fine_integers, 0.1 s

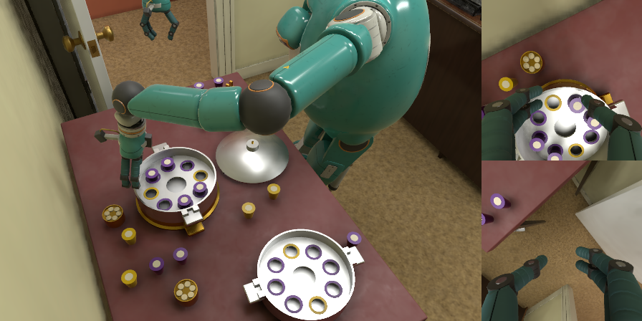R 581 -124 941, 0 2 -100, 100 -6 0, 42, tips 0 -31 145, 12 29 147, -12 29 147. L 510 438 910, 15 3 -99, 9 -100 -2, 59, tips 0 39 146, 12 -37 147, -12 -37 147. Base. Camera 175 1037 1680, 8 -65 -75, -99 -12 0
58090,-12355,94126,-22772,-21420,-263,4250,0,-3050,14540,1152,2919,14667,-1151,2900,14707,51004,43773,91012,-31068,-1321,-2291,5899,0,3884,14598,1151,-3722,14710,-1152,-3728,14680,0,0,0

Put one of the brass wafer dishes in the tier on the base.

58105,-12336,94128,-22772,-21420,-262,4247,0,-2994,14536,1152,2862,14660,-1151,2871,14701,53604,47877,90907,-31250,1947,-1786,6322,0,4087,14592,1151,-3954,14703,-1151,-3961,14671,0,8,2
